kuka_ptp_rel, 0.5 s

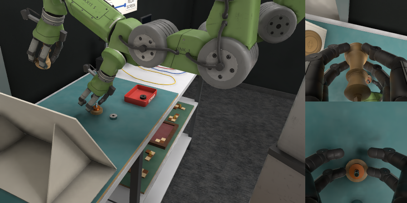R joints -47 32 25 25 149 67 -80, 551 255 840, 42 18 -89, 40 -91 0, 34, tips 18 -25 131, 18 25 131, -18 25 131, -18 -25 131. L joints 20 -9 85 37 33 -107 141, 586 396 1034, 39 15 -91, 59 -80 13, 17, tips 19 16 145, 18 -18 146, -18 -19 145, -18 20 146. Torso joints 761. Base. Camera -225 635 1352, 65 -58 -50, -63 -77 7

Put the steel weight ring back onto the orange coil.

R: PTP_REL {A1 0.11, A2 -5.39, A3 8.64, A4 3.27, A5 -1.24, A6 7.99, A7 -5.52}
L: GRIP(2.3)
